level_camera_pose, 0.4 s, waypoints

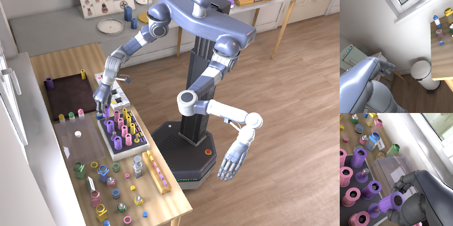R -249 1267 1163, 0 100 0, -46 0 -89, 30, tips 15 25 124, 24 70 125, 6 70 125, -10 43 56, -22 42 51. L 323 1201 782, -11 98 -17, 55 20 81, 96, tips 15 12 123, 21 -106 124, 4 -106 125, -13 -107 122, -28 -104 102. Base. Camera 1442, 5 74 67, 100 -7 0
R438817541500600500454500411030t500500500i500500500m500500500r500500500l500500500 L581800446489598483555520581096t500500500i500500500m500500500r500500500l500500500 B500500500

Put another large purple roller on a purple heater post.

R438824541500600500455500411016t501519495i498490498m500491497r500499500l501499501 B500499500
